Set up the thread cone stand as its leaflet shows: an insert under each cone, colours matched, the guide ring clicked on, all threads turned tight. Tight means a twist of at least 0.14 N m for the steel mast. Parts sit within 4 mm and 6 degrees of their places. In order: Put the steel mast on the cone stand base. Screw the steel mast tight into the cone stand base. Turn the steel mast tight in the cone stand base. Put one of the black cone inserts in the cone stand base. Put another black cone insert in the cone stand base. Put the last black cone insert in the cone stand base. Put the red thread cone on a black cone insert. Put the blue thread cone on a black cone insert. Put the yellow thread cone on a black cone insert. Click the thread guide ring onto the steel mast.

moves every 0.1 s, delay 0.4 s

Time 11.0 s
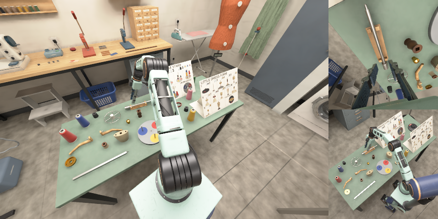C547 R432651420466593485541500409040e489552355

R499511500
R500505500
hold
hold
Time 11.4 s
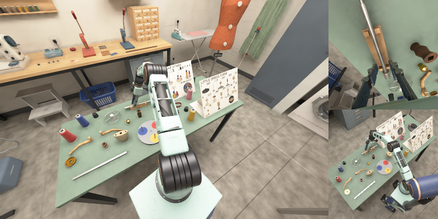C547 R432664419466593485541500409040e488560358

R500501500
hold
hold
R500501500500500500460
hold
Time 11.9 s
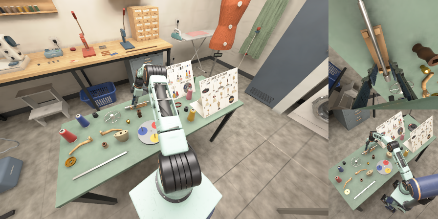C547 R431665419466593485541500409040e488561358

hold
hold
R500500500
hold
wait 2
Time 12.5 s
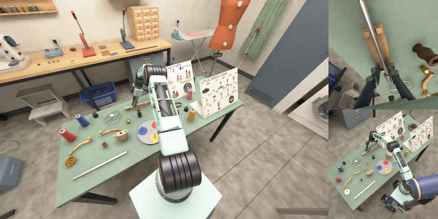C547 R432666419466593485541500409015e488561358

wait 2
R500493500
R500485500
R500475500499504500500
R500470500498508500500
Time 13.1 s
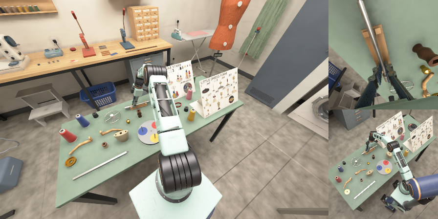C547 R432666419466593485541500409012e489561358

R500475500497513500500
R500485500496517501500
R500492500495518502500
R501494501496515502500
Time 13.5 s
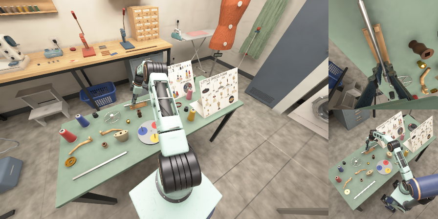C547 R432658419465593486536499407013e489557357

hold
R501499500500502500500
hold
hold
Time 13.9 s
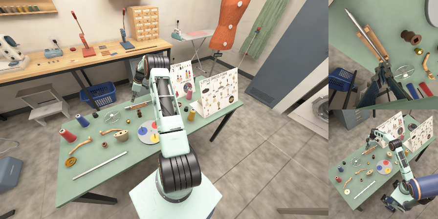C547 R432651419460591490511494401000e491549354

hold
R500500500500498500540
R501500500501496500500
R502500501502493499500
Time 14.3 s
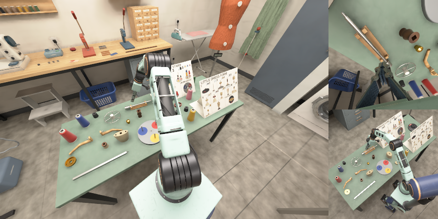C547 R432651419459591491509494401000e492548354

R503501502502490499500
R503504502503487499500
R504508501503485499500
R502513501503486499500
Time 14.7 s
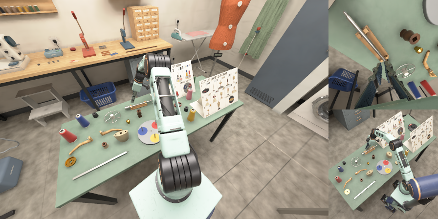C547 R432651419460591490513495401018e492548354

R501517501502489500500
R500519500501493500500
R500517500501497500500
R499515499
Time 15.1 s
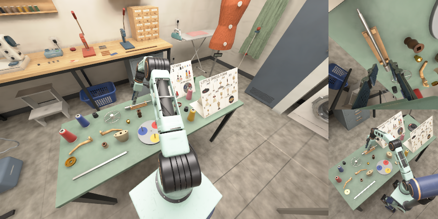C547 R434653420464592486533498405040e491552356

R500513499
R500509500
R500505500
hold
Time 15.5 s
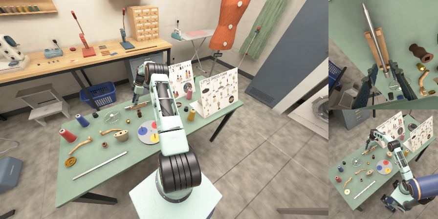C547 R434661420466593484541500409040e490559358

R500501500
hold
hold
hold
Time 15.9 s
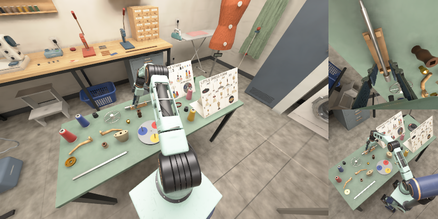C547 R433665420466593485541500409040e490561359

R500501500
R500502499500500500460
hold
hold
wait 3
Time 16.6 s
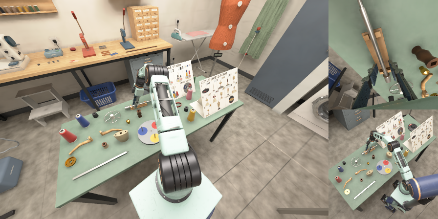C547 R433665420466593485541500409035e490561359

hold
hold
R500493500
R500485500
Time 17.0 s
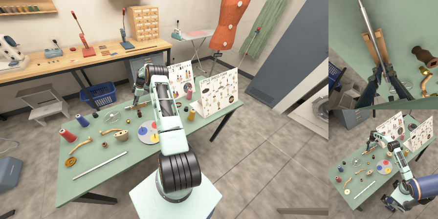C547 R433665420466593485541500409012e490561359

R500475500499503500500
R500471500497508499500
R501475500495513500500
R501483500493516501500
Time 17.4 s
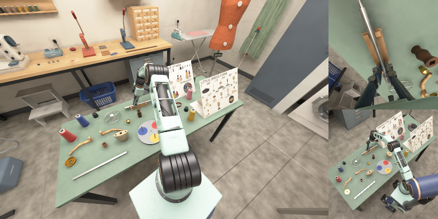C547 R433663420466593485541500409012e490560358

R503489500492517501500
R502491499492517502500
R502492498492517502500
R504492498492516502500
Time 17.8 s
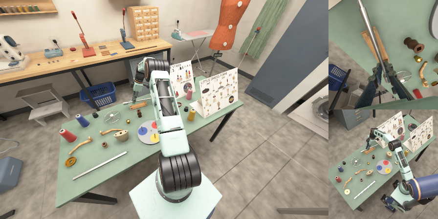C547 R434653420464592485527495404012e491554356

R505492499492516503500
R504493498491516503500
R504493498490516503500
R504493499491516503500
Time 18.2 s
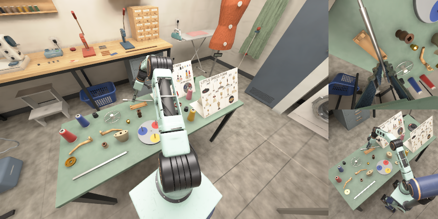C547 R435649419457589484502483401012e494551356

R505494499491516503500
R505494498490516502500
R505494498490516502500
R505493498490516503500
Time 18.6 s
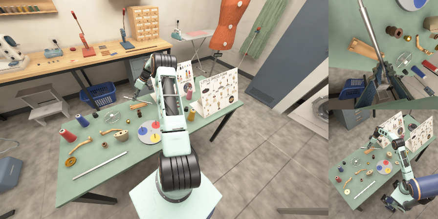C547 R437646419449585484479470407012e498548355

R506493499490515503500
R506494499489515502500
R505495498489515502500
R506494498489515502500
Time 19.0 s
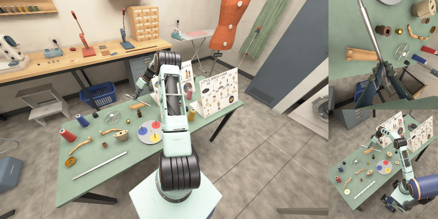C547 R439644418442580485458456421012e501546354

R506494499489515502500
R506494499489515502500
R506495499489515502500
R507494498489514502500
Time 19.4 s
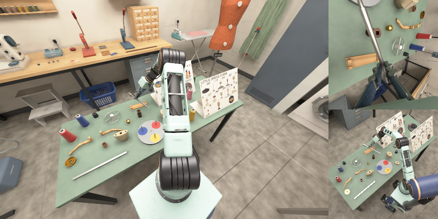C547 R441641417436576487444443441012e505544353

R507494498488514502500
R507495499488514501500
R507495499488514501500
R507495499488514501500
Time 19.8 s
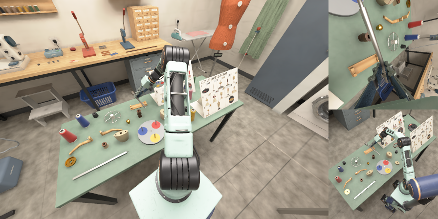C547 R444639417431572490434433466012e508541352

R507494499488514501500
R507495498488514501500
R508495499488515501500
R509495499487514501500
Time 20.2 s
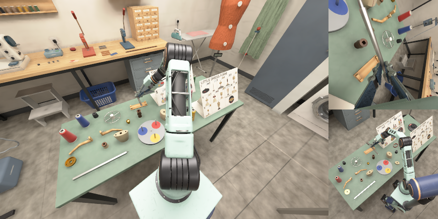C547 R447637416428569492431428494012e510539350

R509495499487514501500
R508496499488514501500
R508496499488514501500
R508495499487514501500
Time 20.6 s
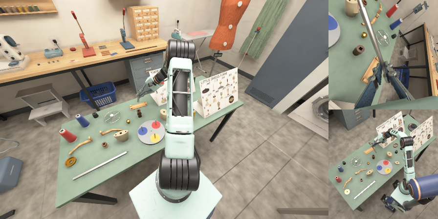C547 R450634416426567496434428522012e511536349

R509496499487513501500
R509496498488513501500
R509496499487514501500
R509495499487514501500
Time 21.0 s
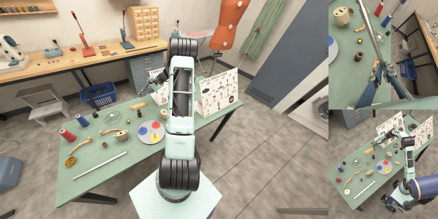C547 R454633416424565500443434550012e512533347

R509496499487513501500
R509496499487513501500
R510496499487514501500
R510497498488514501500
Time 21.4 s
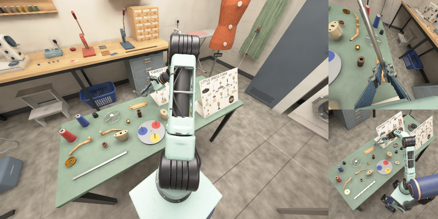C547 R458631415424564503457446572012e513531345

R510497499488513501500
R510497499487513501500
R510497499487514502500
R511497498487514502500
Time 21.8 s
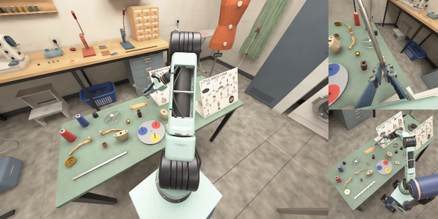C547 R462629415424564506475461589012e514529343

R511497498487514502500
R510497499488513502500
R511497499488513502500
R512497499487514502500
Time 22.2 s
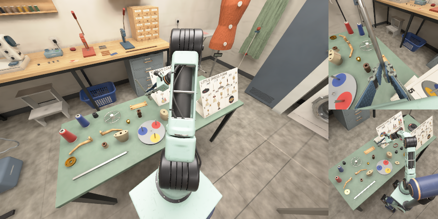C547 R467628414424564510495479598012e514527341

R511497499487514502500
R511498499488513503500
R511498498488513503500
R511497498487514503500
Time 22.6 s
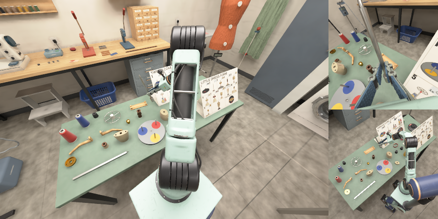C547 R472627414424564514519502598012e515524339

R510497499487514503500
R510498499488513503500
R510498499488513503500
R510498498488514504500
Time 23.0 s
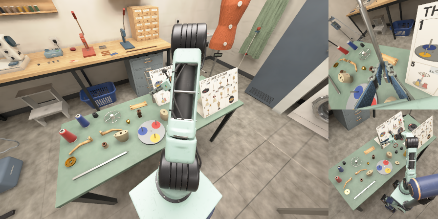C547 R476626413425564517536519591012e515523338

R509498498488514504500
R508499499489513504500
R507499500490511504500
R507499499492509504500
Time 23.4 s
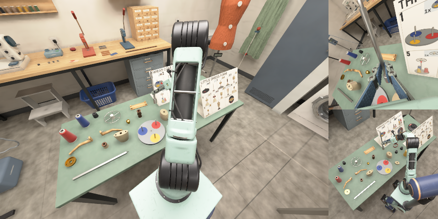C547 R481625412426563521554539574012e516521336

R509499498495506503500
R510498498497503502500
R507499499
hold
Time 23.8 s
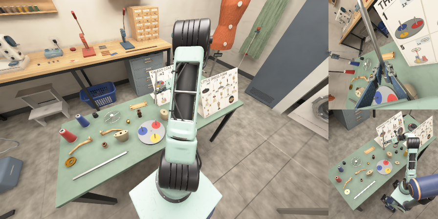C547 R484625412426563524562552558012e516521335

hold
hold
hold
B500501500
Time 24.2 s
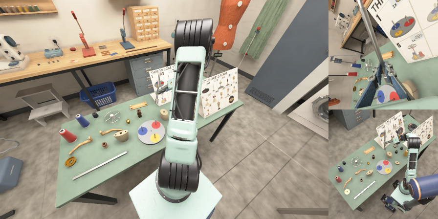C547 R488625412425562524564556553012e518521335

B498504500
B496509500
B494515500
B492520500
B490523500
B488527500
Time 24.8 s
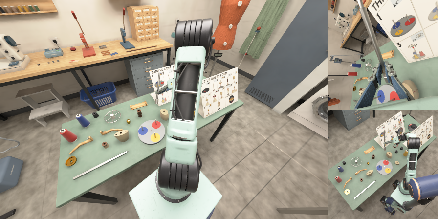C547 R487625411425562524563556554012e518521335

B487530500
B486533500
B485535500
B484536500
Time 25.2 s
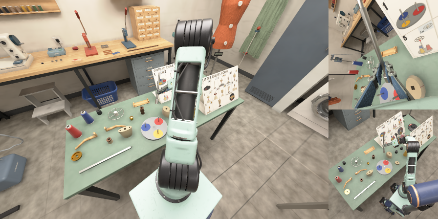C547 R487625412425562524563556554012e519521336

B484536500
B484536500
B485536500
B485535500
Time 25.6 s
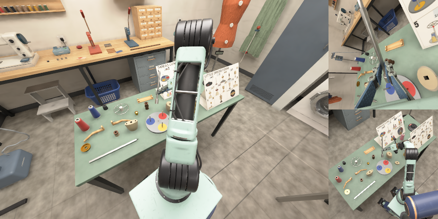C547 R487625412425562524563556554012e519521337

B486532500
B487530500
B489526499
B490523499
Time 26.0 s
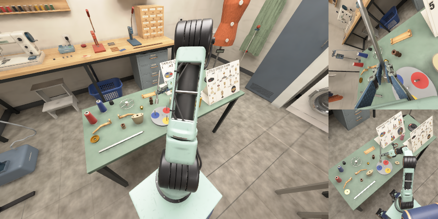C547 R488625412425562525564556554012e518521335

B492518500
B494514501
B496509500
hold
